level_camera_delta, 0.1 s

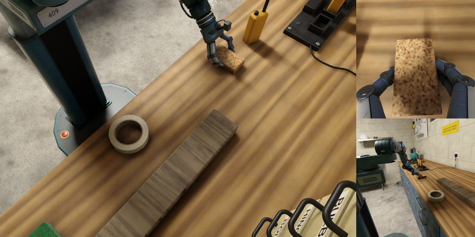R 178 692 609, 54 69 -48, -66 0 -75, 56, tips 0 -36 122, 10 35 123, -10 35 123. Camera 1595, 2 88 47, 100 -2 0

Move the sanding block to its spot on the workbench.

R500492500500500500485t500512499i500490499m500489499
